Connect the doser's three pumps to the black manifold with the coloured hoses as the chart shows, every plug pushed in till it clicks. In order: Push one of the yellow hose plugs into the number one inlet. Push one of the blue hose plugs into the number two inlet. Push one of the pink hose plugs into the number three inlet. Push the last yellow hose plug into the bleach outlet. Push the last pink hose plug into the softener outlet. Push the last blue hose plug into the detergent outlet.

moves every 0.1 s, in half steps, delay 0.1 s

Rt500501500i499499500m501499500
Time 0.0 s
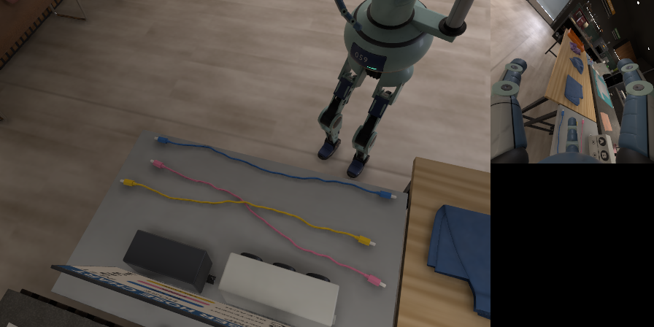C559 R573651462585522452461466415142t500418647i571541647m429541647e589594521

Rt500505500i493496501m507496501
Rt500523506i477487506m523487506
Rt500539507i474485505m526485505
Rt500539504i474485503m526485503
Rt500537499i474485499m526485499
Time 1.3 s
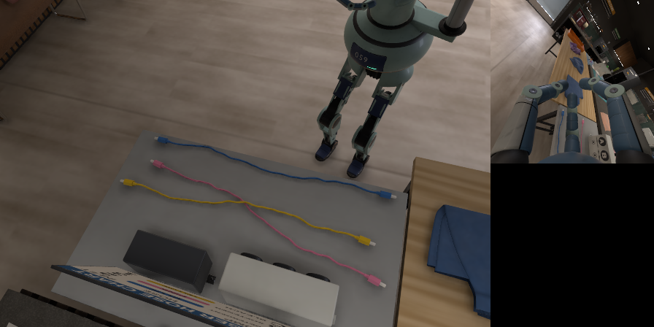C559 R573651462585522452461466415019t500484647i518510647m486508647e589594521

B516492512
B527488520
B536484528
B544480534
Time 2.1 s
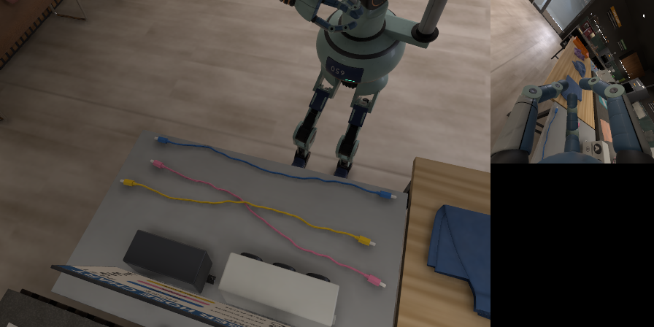C559 R555651441592522467476466409019t500484647i518510647m486508647e564594503

B559474546
B556475543
B550478539
B544480535
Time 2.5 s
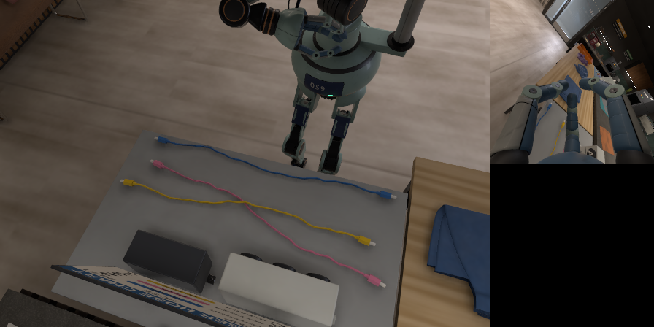C559 R543651421595522480488466407019t500484647i518510647m486508647e544594483

B536483529
B527487521
B518492513
B508497506
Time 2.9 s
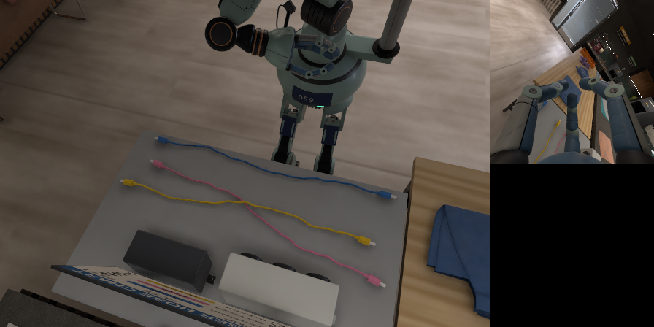C559 R538651408597522488496466406019t500484647i518510647m486508647e532594469

hold
hold
hold
hold
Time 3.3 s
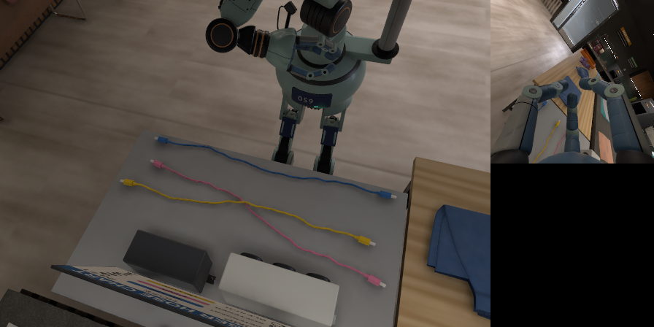C559 R539651408597522488496466406019t500484647i518510647m486508647e531594467

hold
hold
hold
hold
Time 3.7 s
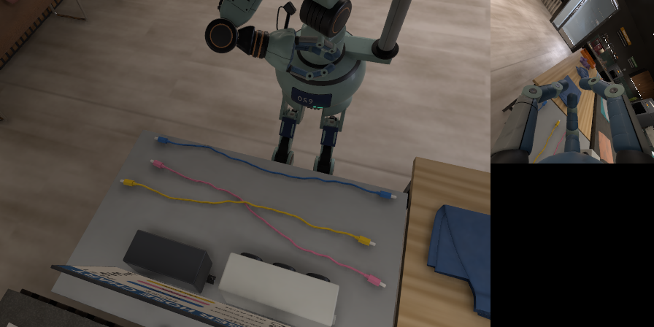C559 R538651408597522488496466406019t500484647i518510647m486508647e531594467

R496504493501502502500
R491512480502508503500
R486522467504514507500
R478530453506520510500
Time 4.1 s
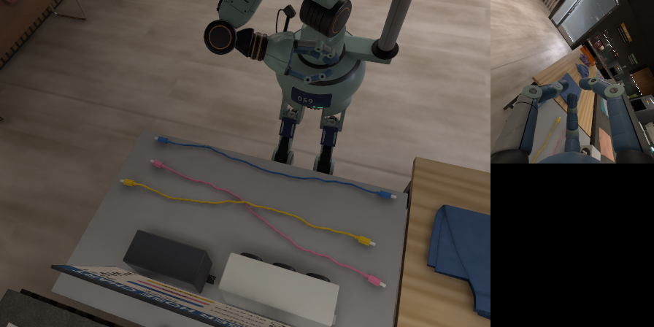C559 R537653404596524485493467406019t500484647i518510647m486508647e530595467

R468538438508526514500
R457548426509532516500
R444554415511540517500
R432560405513546516500
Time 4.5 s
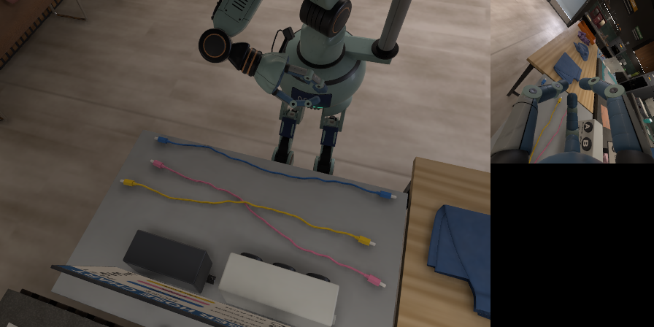C559 R529662389588535468477471407019t500484647i518510647m486508647e527597463

R417564400514554517500
R400566398514560517500
R384568397514566517500
R367570400516572516500
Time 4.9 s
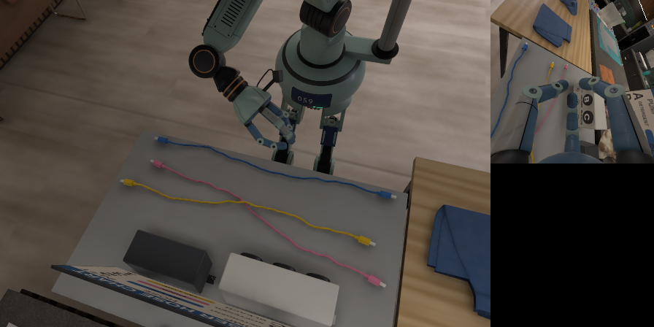C559 R508676367565549442445477420019t500484647i518510647m486508647e521601457

R356570409515576515500
R346568421513580511500
R338568434512584509500
R333568451510586510500
